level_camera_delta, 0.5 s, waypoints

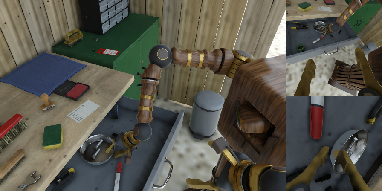R -129 824 577, -62 78 11, -77 -62 13, 29. L 159 509 320, -40 65 64, 57 -38 73, 100. Camera 1601, 0 65 76, 100 0 0

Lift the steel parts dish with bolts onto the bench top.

R500500500500500500471 L500500500500500500500
